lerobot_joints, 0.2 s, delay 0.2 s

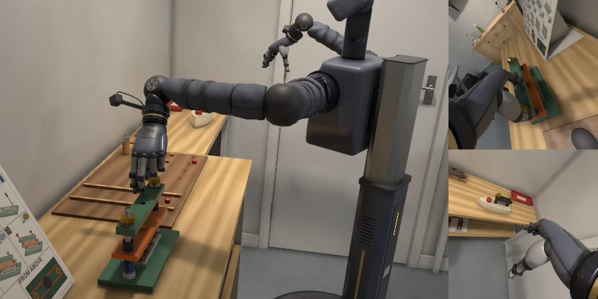R joints 89 65 -61 107 -106 88 -142, 539 -324 279, 0 0 -100, 100 1 0, 96, tips 15 -12 123, 21 106 124, 4 106 125, -13 107 122, -28 104 102. L joints 70 116 -73 103 64 -101 110, 202 708 163, 0 -1 -100, 58 -81 1, 60, tips 15 -9 124, 24 -84 125, 6 -84 125, -10 -40 66, -21 -39 59. Torso joints 673. Base. Camera -587 1397 621, 59 -74 -33, -77 -64 6
{"right_j1.pos": 89.4, "right_j2.pos": 65.4, "right_j3.pos": -61.3, "right_j4.pos": 107.4, "right_j5.pos": -105.6, "right_j6.pos": 88.4, "right_j7.pos": -142.0, "right_grip.pos": 100, "right_thumb_x.pos": 14.9, "right_thumb_y.pos": -12.0, "right_thumb_z.pos": 123.1, "right_index_x.pos": 21.1, "right_index_y.pos": 105.6, "right_index_z.pos": 124.2, "right_middle_x.pos": 3.9, "right_middle_y.pos": 106.3, "right_middle_z.pos": 125.3, "right_ring_x.pos": -12.5, "right_ring_y.pos": 106.7, "right_ring_z.pos": 121.6, "right_little_x.pos": -28.2, "right_little_y.pos": 104.3, "right_little_z.pos": 102.2, "left_j1.pos": 70.4, "left_j2.pos": 116.0, "left_j3.pos": -73.3, "left_j4.pos": 102.7, "left_j5.pos": 64.1, "left_j6.pos": -101.3, "left_j7.pos": 110.4, "left_grip.pos": 62, "left_thumb_x.pos": 14.9, "left_thumb_y.pos": -9.1, "left_thumb_z.pos": 124.2, "left_index_x.pos": 23.8, "left_index_y.pos": -84.2, "left_index_z.pos": 125.1, "left_middle_x.pos": 6.4, "left_middle_y.pos": -84.0, "left_middle_z.pos": 124.9, "left_ring_x.pos": -9.7, "left_ring_y.pos": -40.2, "left_ring_z.pos": 65.6, "left_little_x.pos": -21.2, "left_little_y.pos": -39.4, "left_little_z.pos": 59.1, "t1.pos": 673.2, "forward.pos": 0.0, "left.pos": 0.0, "turn_left.pos": 0.0}

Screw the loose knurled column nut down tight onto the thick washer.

{"right_j1.pos": 89.4, "right_j2.pos": 65.5, "right_j3.pos": -61.2, "right_j4.pos": 107.6, "right_j5.pos": -105.6, "right_j6.pos": 88.5, "right_j7.pos": -141.9, "right_grip.pos": 100, "right_thumb_x.pos": 14.9, "right_thumb_y.pos": -12.0, "right_thumb_z.pos": 123.1, "right_index_x.pos": 21.1, "right_index_y.pos": 105.6, "right_index_z.pos": 124.2, "right_middle_x.pos": 3.9, "right_middle_y.pos": 106.3, "right_middle_z.pos": 125.3, "right_ring_x.pos": -12.6, "right_ring_y.pos": 106.7, "right_ring_z.pos": 121.6, "right_little_x.pos": -28.2, "right_little_y.pos": 104.3, "right_little_z.pos": 102.2, "left_j1.pos": 71.0, "left_j2.pos": 120.7, "left_j3.pos": -74.7, "left_j4.pos": 108.2, "left_j5.pos": 64.9, "left_j6.pos": -100.6, "left_j7.pos": 111.9, "left_grip.pos": 63, "left_thumb_x.pos": 14.8, "left_thumb_y.pos": -9.7, "left_thumb_z.pos": 124.2, "left_index_x.pos": 23.8, "left_index_y.pos": -84.2, "left_index_z.pos": 124.9, "left_middle_x.pos": 6.5, "left_middle_y.pos": -84.0, "left_middle_z.pos": 124.8, "left_ring_x.pos": -9.8, "left_ring_y.pos": -40.4, "left_ring_z.pos": 65.2, "left_little_x.pos": -20.9, "left_little_y.pos": -39.4, "left_little_z.pos": 59.1, "t1.pos": 673.2, "forward.pos": 0.0, "left.pos": 0.0, "turn_left.pos": 0.0}
